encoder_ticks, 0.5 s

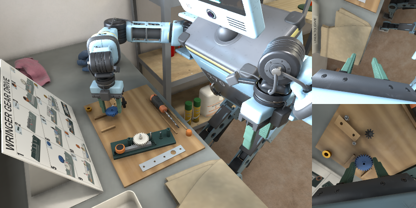R joints 130 40 -89 101 95 -94 10, 532 -189 857, 0 0 -100, -78 63 0, 51. L joints 148 66 -73 123 121 -116 -25, 364 310 1027, 0 0 -100, -100 0 0, 48. Torso joints 281. Base. Camera 766 516 1466, -41 -66 -64, -83 56 -4
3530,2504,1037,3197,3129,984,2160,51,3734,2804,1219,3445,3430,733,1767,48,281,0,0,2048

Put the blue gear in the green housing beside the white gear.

3560,2349,1067,3187,3169,957,2000,41,3733,2805,1218,3446,3429,735,1767,48,282,0,0,2048
